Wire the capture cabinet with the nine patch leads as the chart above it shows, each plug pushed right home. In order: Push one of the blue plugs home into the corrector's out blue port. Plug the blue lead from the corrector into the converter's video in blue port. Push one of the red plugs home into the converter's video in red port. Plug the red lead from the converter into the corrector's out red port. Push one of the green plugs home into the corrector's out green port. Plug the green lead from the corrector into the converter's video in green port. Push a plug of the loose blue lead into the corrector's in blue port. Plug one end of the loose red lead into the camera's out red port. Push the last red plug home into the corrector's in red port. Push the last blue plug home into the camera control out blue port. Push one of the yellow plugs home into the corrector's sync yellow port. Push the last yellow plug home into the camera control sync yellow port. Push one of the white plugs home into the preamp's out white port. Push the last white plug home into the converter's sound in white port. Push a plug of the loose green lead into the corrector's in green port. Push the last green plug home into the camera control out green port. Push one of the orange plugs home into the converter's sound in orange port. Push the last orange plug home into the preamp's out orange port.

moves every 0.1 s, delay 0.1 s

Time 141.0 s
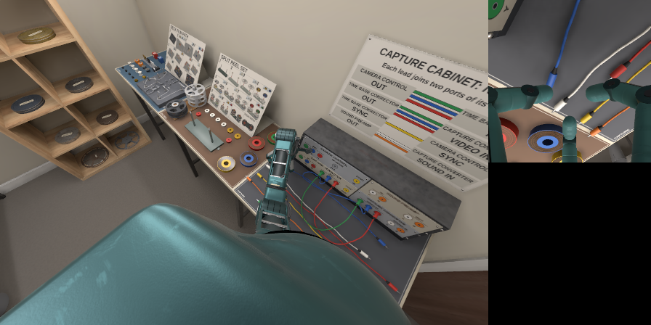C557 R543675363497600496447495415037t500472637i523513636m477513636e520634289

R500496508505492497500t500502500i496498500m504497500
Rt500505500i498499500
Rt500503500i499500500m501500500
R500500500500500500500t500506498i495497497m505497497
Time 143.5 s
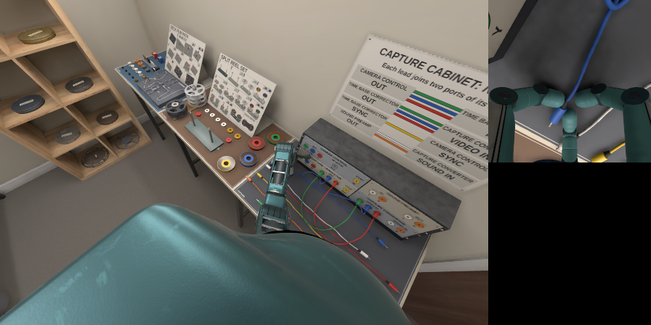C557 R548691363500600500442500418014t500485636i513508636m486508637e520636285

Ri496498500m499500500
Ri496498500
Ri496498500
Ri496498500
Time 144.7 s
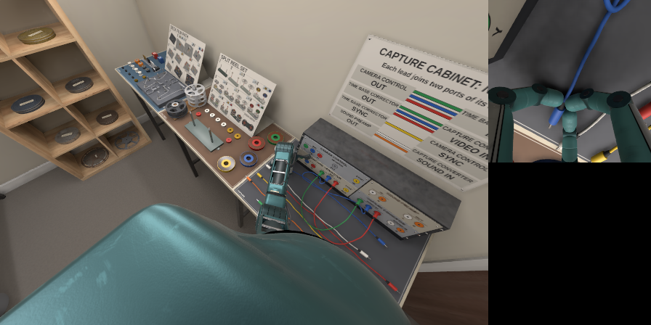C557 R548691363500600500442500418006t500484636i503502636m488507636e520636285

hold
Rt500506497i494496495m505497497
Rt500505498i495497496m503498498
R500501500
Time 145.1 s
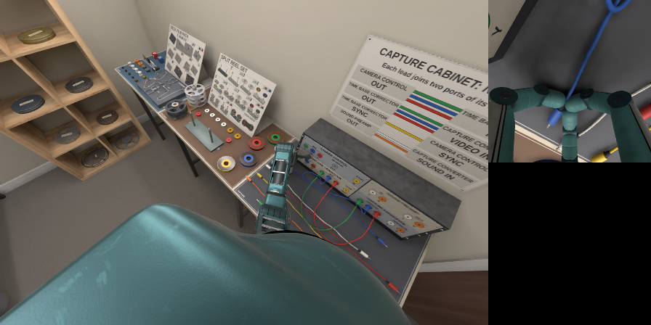C557 R548691363500600500442500418003t500485636i503502636m490506635e520636285

hold
hold
R500496500
R500491500
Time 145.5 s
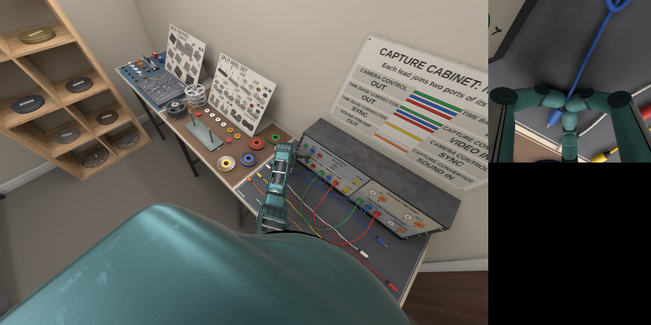C557 R548690363500600500442500418003t500485636i503502636m490506635e520636285

R500485500
R500481499500502501500
R501479497503511504500
R503479495506522508500
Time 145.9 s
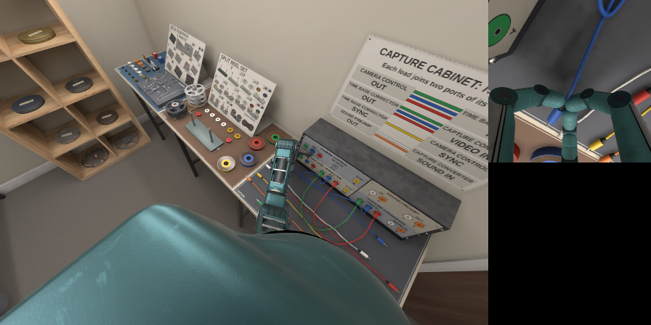C557 R548683363497600502437500422003t500485636i503502636m490506635e521636285

R503482492508530512500
R503485491509535515500
R504489490510538516500
R504491491510538515500
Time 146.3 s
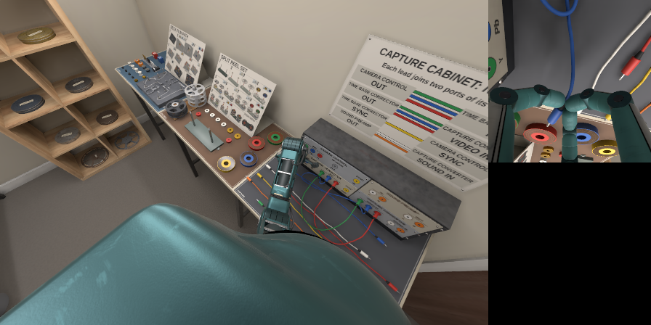C557 R549676360483596521408492462003t500485636i503502636m490506635e522638281

R504494490510538515500
R504497491510538515500
R505500492510538516500
R506502494510538516500t500506497i494496495m504498498
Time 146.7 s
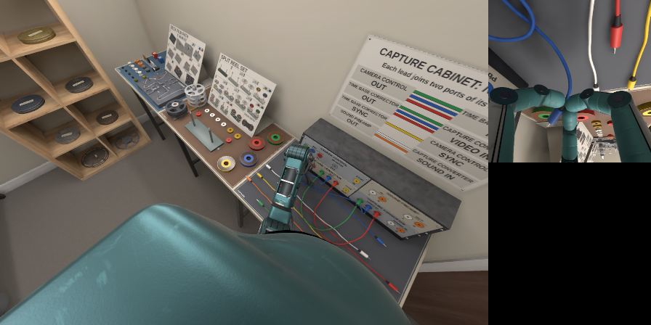C557 R551674356481586547405471515003t500485636i503502636m490506635e522642274

R508504496510538515500i493496494m505497497
R509507498509537515500t500507496i492495493m506497496
R510510502508533514500
R512512506507527511500
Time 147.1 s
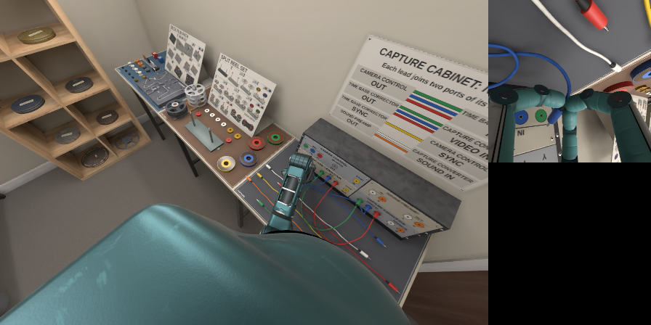C557 R556677356496575567437446556003t500485636i503501636m491505635e521643270

R513513508504516506500t500506497i493496495m504498497
R512512509t500505498i494497496m503498498
R508507506
hold
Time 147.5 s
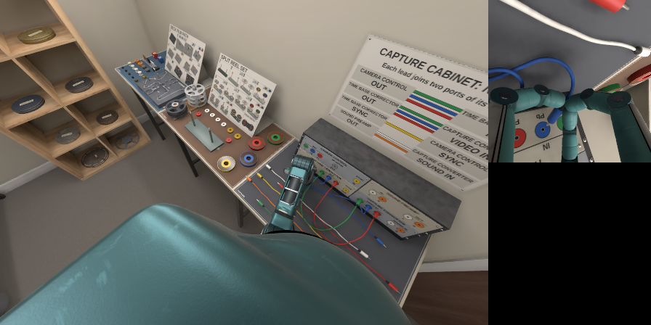C557 R560681359499573568445443561003t500485637i503502637m490506635e523642272

Rt500506497
hold
hold
hold
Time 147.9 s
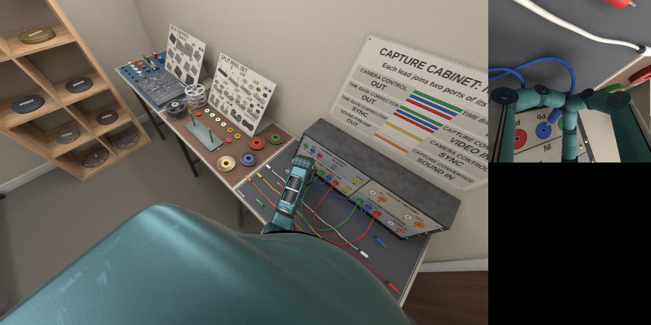C557 R560681359499573568445443560003t500485637i503502637m490506635e523642272

R503500504501500499500
R506499506502500498500
R507499506
R507500505
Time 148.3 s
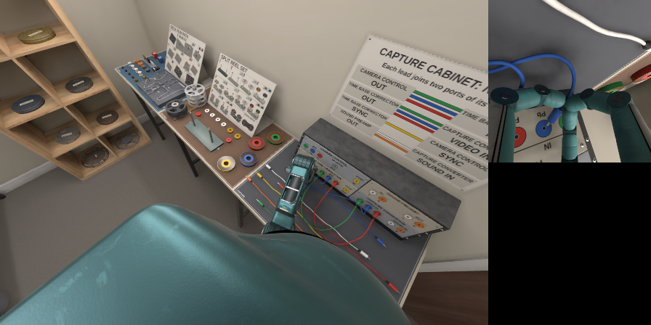C557 R562681361501572570444443559003t500485637i503502637m490506635e524642273

R506500505
R505500504
R504499503
R503498501500501499500
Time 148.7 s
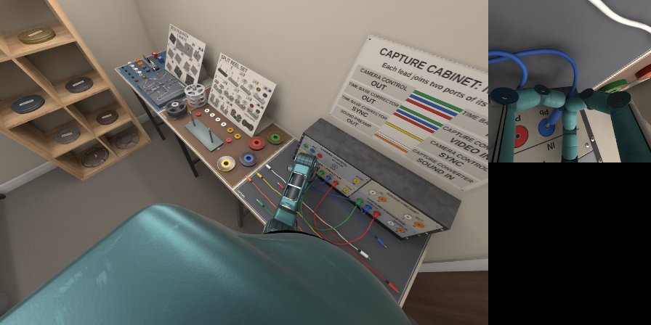C557 R564681363500572570443443559003t500485637i503502637m490506635e525641275

R502497500501502499500
R503496499502502498500i493496494m504497497
R503494498502502497500t500507496i492495494m505497497
R503493497503503497500i491495493m506497496
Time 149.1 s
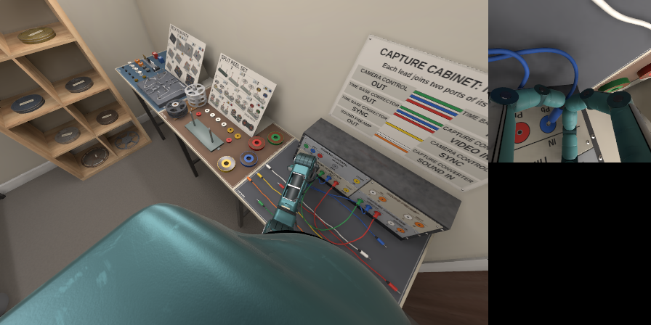C557 R565679362505570571444443560003t500485637i503502637m491505635e524642274

R503492497503504497500t500508495
R504492498503504497500
R504493499503503497500
R505494500503503497500
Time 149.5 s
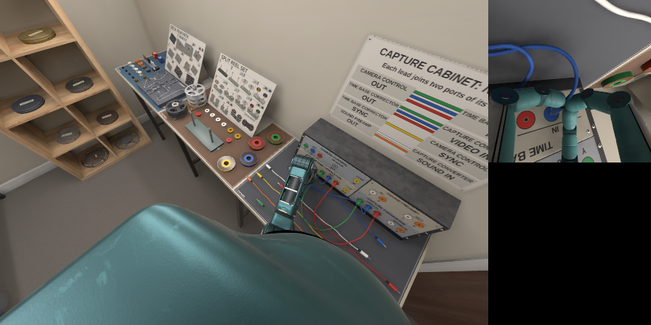C557 R566677361511567573445443561003t500485637i503502637m491505635e523643271

R505495501
R505496503502502498500
R504498503501501499500
hold
